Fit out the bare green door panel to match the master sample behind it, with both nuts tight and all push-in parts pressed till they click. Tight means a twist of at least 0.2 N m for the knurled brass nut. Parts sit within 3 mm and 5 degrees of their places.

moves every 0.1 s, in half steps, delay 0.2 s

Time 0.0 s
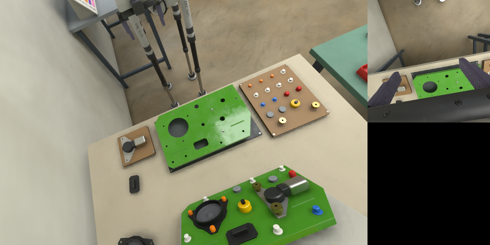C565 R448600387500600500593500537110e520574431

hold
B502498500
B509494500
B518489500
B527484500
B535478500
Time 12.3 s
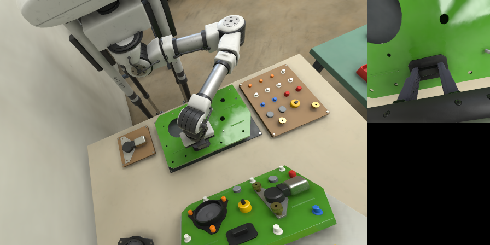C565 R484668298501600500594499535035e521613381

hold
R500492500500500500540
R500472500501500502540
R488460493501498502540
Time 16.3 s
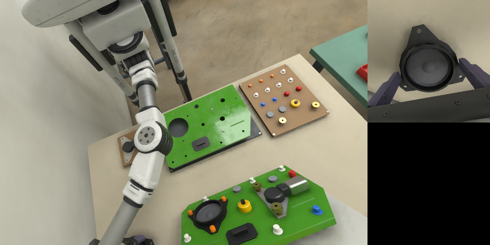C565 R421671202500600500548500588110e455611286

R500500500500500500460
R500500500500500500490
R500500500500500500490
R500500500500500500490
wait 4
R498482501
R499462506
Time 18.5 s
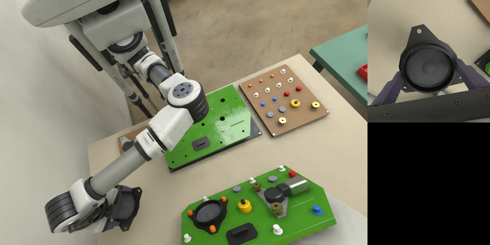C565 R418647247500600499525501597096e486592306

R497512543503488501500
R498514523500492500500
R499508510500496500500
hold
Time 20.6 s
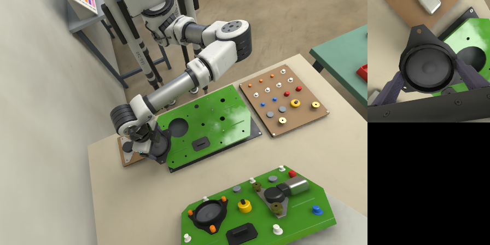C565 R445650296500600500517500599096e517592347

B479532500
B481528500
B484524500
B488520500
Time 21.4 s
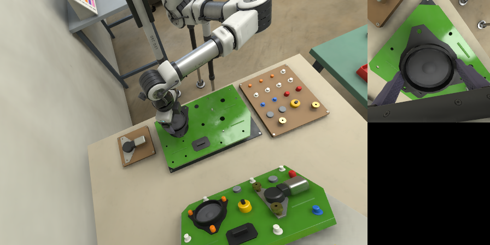C565 R462650318500600500517500599096e535592371

hold
hold
hold
R492510503
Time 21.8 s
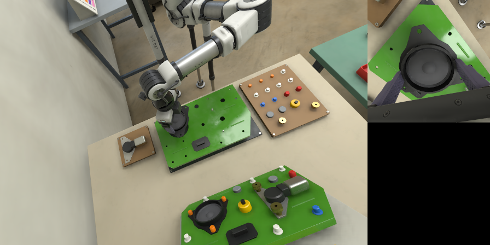C565 R461650318500600500517500599096e535592371

R485524503
R488526503500502500500
R494518502
R498508501
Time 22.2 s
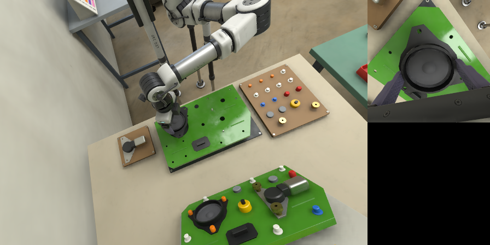C565 R459654319500600500517500599096e534593370

hold
hold
R505508497500498500500
R507520493500496500500
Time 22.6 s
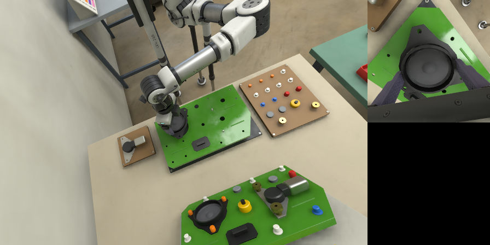C565 R459655319500600500517500598096e534594370

R506530494
R502534499
R498532501
R500528500
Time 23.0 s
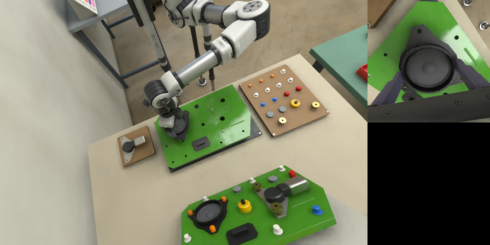C565 R460661318500600500516500599096e534596369

R501524502
R501518502
R500508500
hold
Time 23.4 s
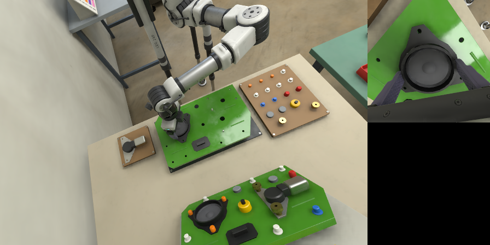C565 R460667318500600500516500599096e534599369

hold
R500498500
hold
hold
hold
R500500500500500500514
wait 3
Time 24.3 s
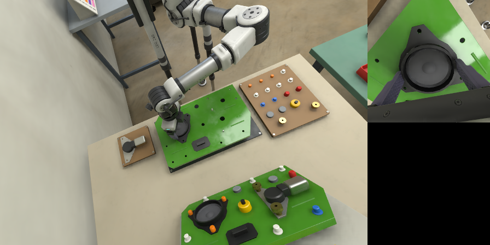C565 R460668318500600500516500599096e534600369

hold
hold
R500494500
R500478500
R488460496500496500460
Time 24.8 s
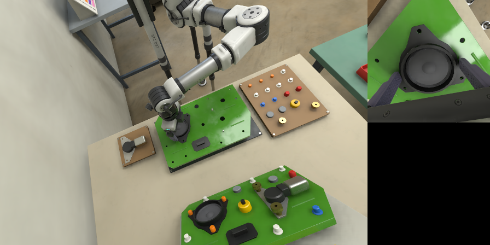C565 R460667318500600500516500599110e534600369

R462450489500486500460
R433454481500480500460
R412470474500476500500
R399486472500476500500
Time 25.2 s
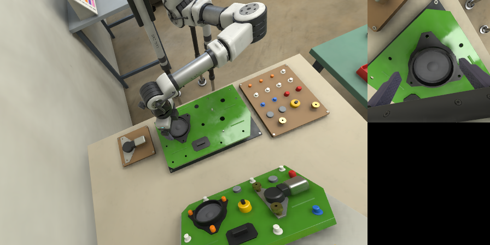C565 R452658316500600500507500600110e528595365

R395498470500476500460
R396508472500478500470
R398514471498478501500
R406520472498476501500
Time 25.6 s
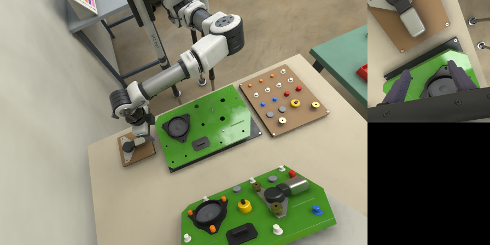C565 R433656310501600500491500600069e514594356

R421524477498476501500
R441526483500478500500
R466524491500482500500
R485518495498486501500
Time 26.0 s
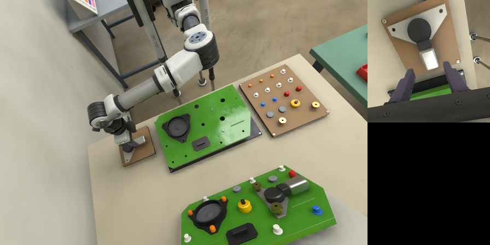C565 R412662305501600500472500596054e492597348

R496508498
hold
R500500500
hold
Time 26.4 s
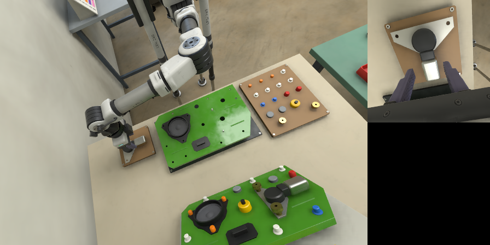C565 R410664304500600500466500594054e490598347

R500510500
R501536502
R502552503
R501546502
R502528499
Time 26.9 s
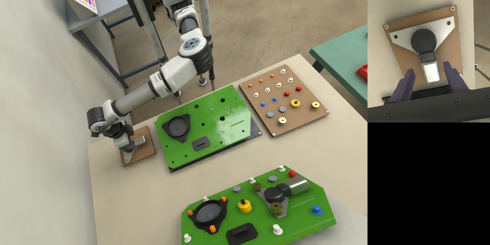C565 R410667305500600500466500594054e490600347

R500516500
R500510500500500500460
R500506500500500500460
R500502500500500500460
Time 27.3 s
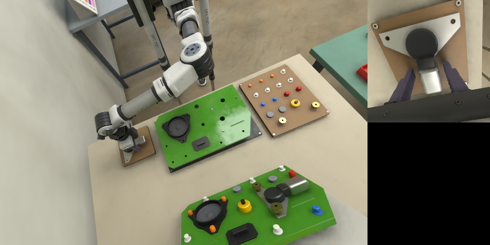C565 R411675305500600500466500594054e490603346

hold
R500500500500500500460
R500500500500500500463
hold
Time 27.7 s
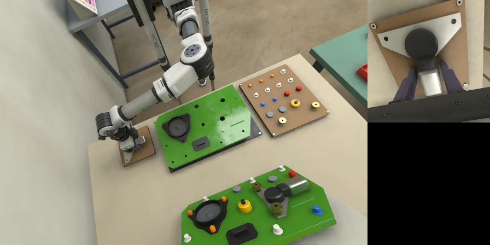C565 R411675305500600500466500594037e490604346

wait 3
R500482500
R502460499
R510432501
R523414506
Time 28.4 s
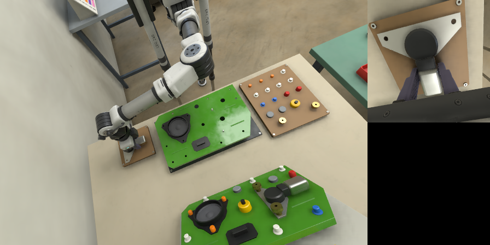C565 R411673305501600500466500594036e490602346

R548414512
R570426517
R588444519
R597456521
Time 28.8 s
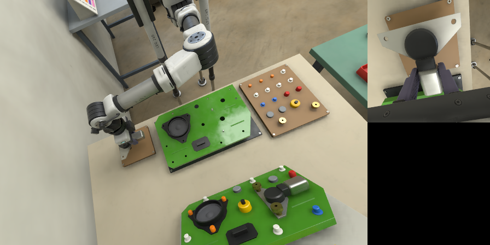C565 R416658306500600500466500594036e496595349

R601468523
R603476524
R603482524
R603486524
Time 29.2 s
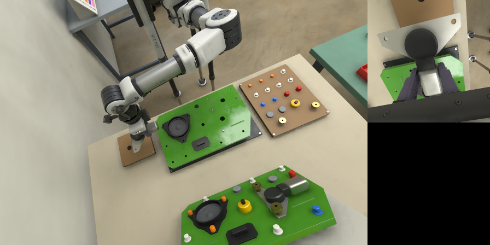C565 R436648310500600500466500594036e514589358

R606490524
R606494524
R605500523
R605502523
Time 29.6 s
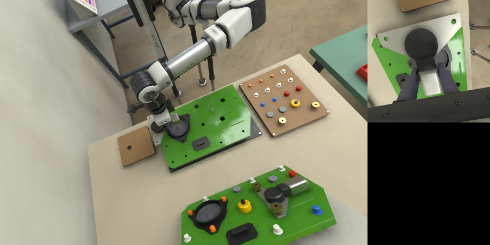C565 R462646316500600500466500594036e535587374

R605506523
R603508524
R603512524
R602514522
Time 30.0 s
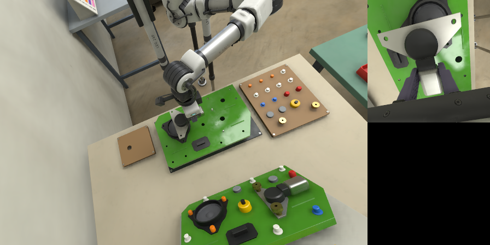C565 R486647321500600500466500594036e548590389

R600520522
R594526520
R578532518
R559532514
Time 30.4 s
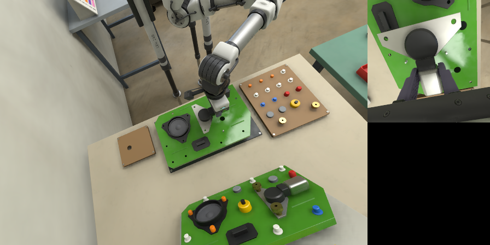C565 R505650325500600500466500594036e555593400

R536528508
R517520504
R506510501
hold
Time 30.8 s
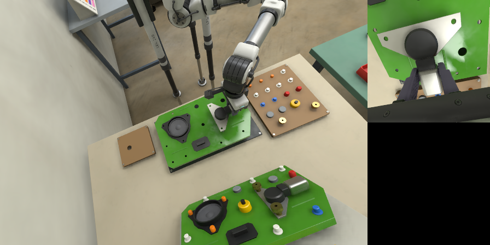C565 R519658328500600500466500594036e559598409

R500498500
hold
R500500500
R501508502
R502518503
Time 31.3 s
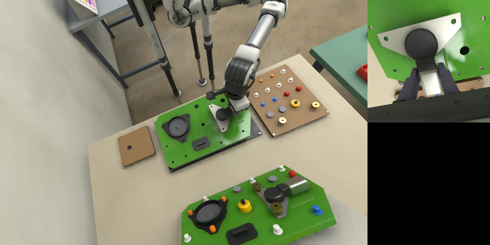C565 R520659328500600500466500594036e559599409

R502522503
R501520502498500501500
R500516500
R498512501
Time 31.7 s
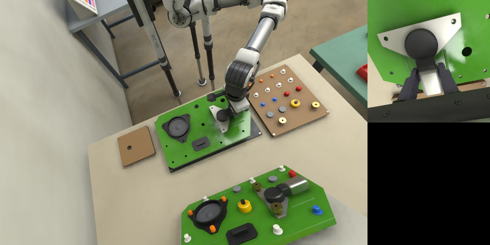C565 R520664328500600500466500594036e560600409

R500512500
R500512500
hold
hold
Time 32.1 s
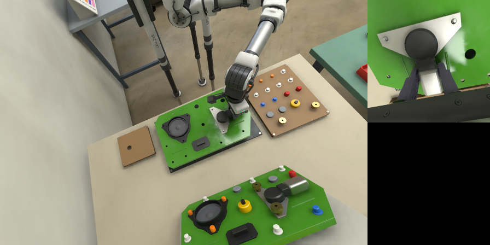C565 R520667328500600500466500594036e560602409

R500498500
hold
hold
hold
R500500500500500500510
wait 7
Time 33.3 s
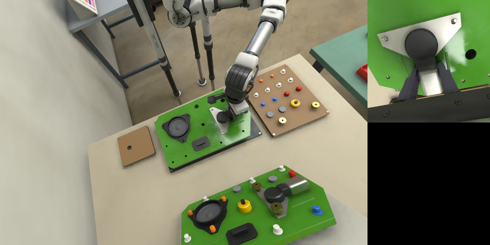C565 R520667328500600500466500594036e560602409

R500496500
R500488500
R500476500
R500462500
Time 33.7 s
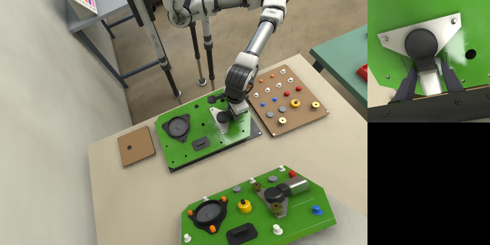C565 R520667328500600500466500594046e560602409

R511454498500494500493
R533456493500480500500
R555466489500468500500
R568484484500464500500
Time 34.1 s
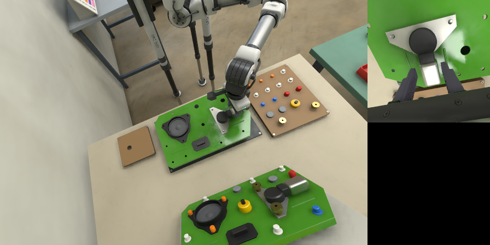C565 R522658328500600500462500593046e560597410

R575498483500464500500
R575506483500462500500
R575512483500462500500
R573516484500464500500
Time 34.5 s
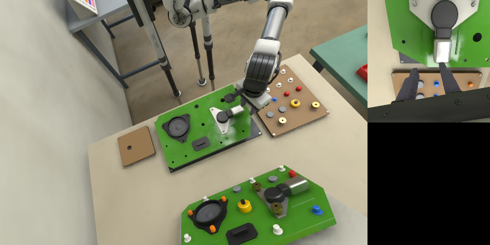C565 R535655325500600500442500581039e560597412

R573520484499464498500
R571522485499464498500
R567524486500464500500
R560526485500464500500
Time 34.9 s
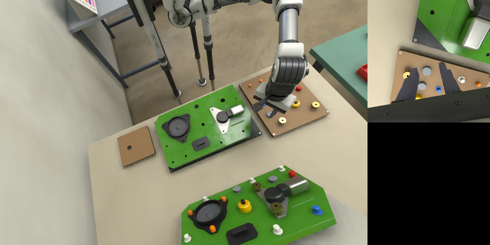C565 R551658321500600500421500562039e560599411

R550526489499464498500
R535524492499464498500
R523522495500466500500
R514516496500472500500
